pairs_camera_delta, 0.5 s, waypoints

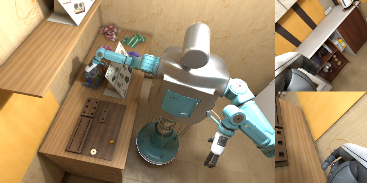R -369 -125 1390, -7 57 82, -88 36 -32, 36, tips 16 13 112, 15 83 118, 7 44 74. L 330 283 806, -7 57 82, 33 -76 56, 96, tips 15 12 123, 21 -106 124, 4 -106 125. Base. Camera 1271, 7 -57 -82

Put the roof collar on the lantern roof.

R: position x=+15 y=+111 z=-65 rotation rx=+0.0 ry=-0.5 rz=-0.5 grip=-4 thumb thumb_x=+0 thumb_y=+3 thumb_z=-4 index index_x=+0 index_y=-5 index_z=-8 middle middle_x=-1 middle_y=+0 middle_z=+0 | L: position x=+0 y=+0 z=+0 rotation rx=+0.0 ry=+0.0 rz=+0.0 | base forward=+0 left=+0 turn_left=+0.0
